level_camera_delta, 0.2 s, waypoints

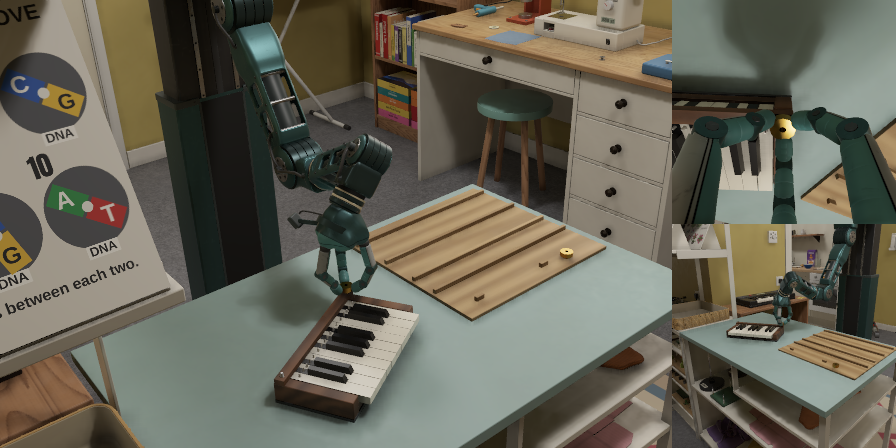R -28 772 1210, 1 100 -1, 78 0 62, 19, tips 0 -19 151, 15 8 150, -16 9 150. Base. Camera 836, -3 47 88, 100 6 0

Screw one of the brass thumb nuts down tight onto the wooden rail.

R500499499500501500485t500505497i494496497m507497497 B500500500
